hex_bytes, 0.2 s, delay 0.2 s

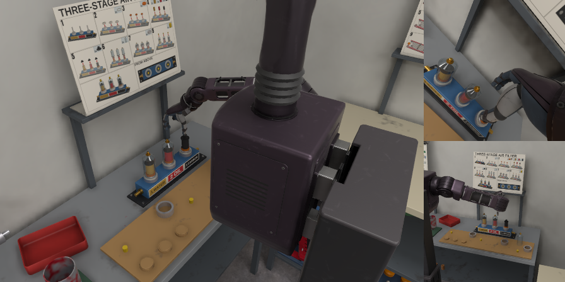R -117 645 981, 0 100 0, -88 0 48, 56, tips 12 5 105, 20 74 106, 6 73 105, -8 34 55, -18 33 50. Base. Camera 852, 1 58 82, 100 -2 0

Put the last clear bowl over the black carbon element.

60670E88F7FE8089D34DE800800800800800800800800800800800800800800800800800800
